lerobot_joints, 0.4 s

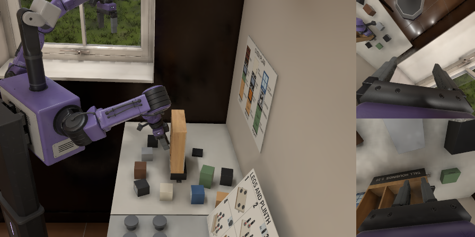R joints 117 32 40 106 -81 -70 136, 532 -229 85, 28 -27 -92, 69 72 0, 30. L joints 153 3 18 44 44 -143 67, 526 201 565, 0 0 -100, 0 100 0, 94. Torso joints 829. Base. Camera -461 -1190 1069, 64 57 -51, 69 -72 5
{"right_j1.pos": 116.7, "right_j2.pos": 32.3, "right_j3.pos": 39.6, "right_j4.pos": 106.0, "right_j5.pos": -80.7, "right_j6.pos": -69.7, "right_j7.pos": 135.5, "right_grip.pos": 32, "left_j1.pos": 152.9, "left_j2.pos": 3.2, "left_j3.pos": 18.4, "left_j4.pos": 44.1, "left_j5.pos": 44.5, "left_j6.pos": -143.0, "left_j7.pos": 67.2, "left_grip.pos": 100, "t1.pos": 829.2, "forward.pos": 0.0, "left.pos": 0.0, "turn_left.pos": 0.0}

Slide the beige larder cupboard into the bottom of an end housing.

{"right_j1.pos": 116.6, "right_j2.pos": 32.4, "right_j3.pos": 39.5, "right_j4.pos": 105.3, "right_j5.pos": -80.6, "right_j6.pos": -69.5, "right_j7.pos": 134.7, "right_grip.pos": 32, "left_j1.pos": 152.7, "left_j2.pos": 3.1, "left_j3.pos": 18.4, "left_j4.pos": 43.7, "left_j5.pos": 44.6, "left_j6.pos": -143.3, "left_j7.pos": 67.4, "left_grip.pos": 100, "t1.pos": 829.2, "forward.pos": -0.1, "left.pos": 0.0, "turn_left.pos": 0.0}
